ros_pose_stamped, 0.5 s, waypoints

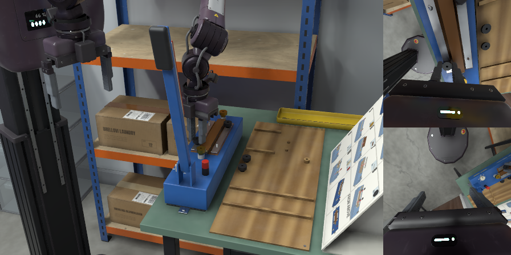R 268 -32 324, 0 0 -100, 0 100 0, 110. L 259 293 88, 0 0 -100, 99 14 0, 23. Base. Camera 1037 -448 676, -65 60 -46, 69 72 -3
right_pose: {position: {x: 0.2676, y: -0.0323, z: 0.3245}, orientation: {x: 0.000, y: -1.000, z: 0.002, w: 0.001}}
right_gripper: {position: 0.1100}
left_pose: {position: {x: 0.2589, y: 0.2925, z: 0.0881}, orientation: {x: -0.656, y: -0.755, z: 0.001, w: 0.001}}
left_gripper: {position: 0.0235}
base: {forward: 0.0000, left: 0.0000, turn_left: 0.000}

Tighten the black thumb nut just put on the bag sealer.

right_pose: {position: {x: 0.2675, y: -0.0323, z: 0.3247}, orientation: {x: 0.000, y: -1.000, z: 0.002, w: 0.002}}
left_pose: {position: {x: 0.2587, y: 0.2926, z: 0.0884}, orientation: {x: -0.965, y: -0.264, z: 0.002, w: 0.001}}
left_gripper: {position: 0.0129}
base: {forward: 0.0000, left: -0.0001, turn_left: 0.000}
